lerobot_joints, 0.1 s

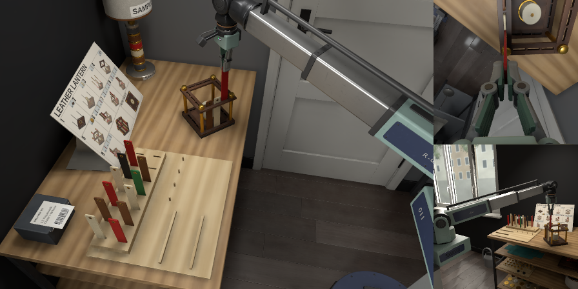R joints 34 101 196 196 0 -101 -77, 743 -473 287, 0 0 -100, 68 -73 0, 3. Torso joints 626. Base. Camera 604 458 917, 12 -66 -74, -98 -19 1
{"j1.pos": 34.3, "j2.pos": 100.7, "j3.pos": 196.5, "j4.pos": 196.5, "j5.pos": 0.0, "j6.pos": -100.5, "j7.pos": -77.4, "grip.pos": 3, "t1.pos": 626.3, "forward.pos": 0.0, "left.pos": 0.0, "turn_left.pos": 0.0}

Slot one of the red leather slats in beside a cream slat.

{"j1.pos": 34.3, "j2.pos": 98.0, "j3.pos": 193.3, "j4.pos": 193.3, "j5.pos": 0.0, "j6.pos": -97.9, "j7.pos": -77.4, "grip.pos": 0, "t1.pos": 626.3, "forward.pos": 0.0, "left.pos": 0.0, "turn_left.pos": 0.0}
